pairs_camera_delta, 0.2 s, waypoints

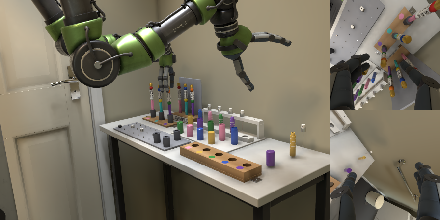R 274 -124 924, 81 45 38, 55 -80 -24, 126, tips 0 -75 146, 12 74 147, -12 74 147. L 14 -100 1458, 7 97 23, 35 -24 90, 69, tips 0 44 146, 12 -42 148, -12 -42 147. Base. Camera 416, -7 -97 -24

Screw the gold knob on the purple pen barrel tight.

R: position x=+0 y=+0 z=+0 index index_x=+0 index_y=+0 index_z=+0 middle middle_x=+0 middle_y=+0 middle_z=+0 | L: position x=+0 y=+0 z=+0 grip=+31 thumb thumb_x=+0 thumb_y=+16 thumb_z=+0 index index_x=+0 index_y=-15 index_z=+0 middle middle_x=+0 middle_y=-15 middle_z=+0 | base forward=+0 left=+0 turn_left=+0.0
